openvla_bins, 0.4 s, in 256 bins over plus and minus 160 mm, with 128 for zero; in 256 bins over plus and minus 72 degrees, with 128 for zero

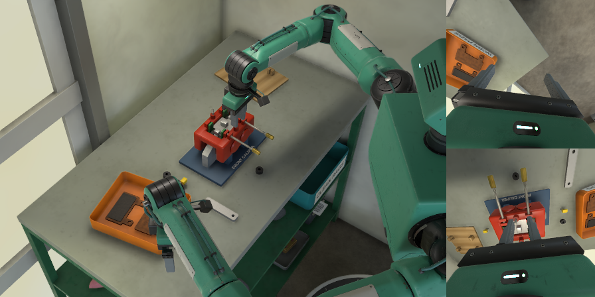R 45 -88 1716, -2 65 76, -58 61 -54, 28. L -128 242 1411, 0 67 74, 3 74 -67, 110. Base. Camera 1415, 0 -67 -74

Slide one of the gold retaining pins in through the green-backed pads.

162 162 106 129 126 129 66 128 128 128 128 128 128 255 128 128 128
